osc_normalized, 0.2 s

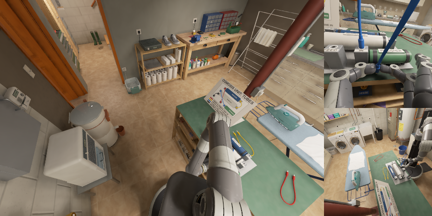R 411 -170 32, 54 -80 -27, -82 -57 7, 7, tips 0 -17 157, 30 105 171, 0 13 159, -30 109 170. Base. Camera 13 182 998, 61 21 -76, 33 -95 0

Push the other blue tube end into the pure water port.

[-0.010, 0.011, 0.110, -0.002, 0.006, 0.027, 1.00, 0.000, 0.000, 0.000, 0.000, -0.026, 0.014, 0.000, 0.000, 0.000, 0.000, -0.009, 0.004, 0.000, 0.000, 0.000]
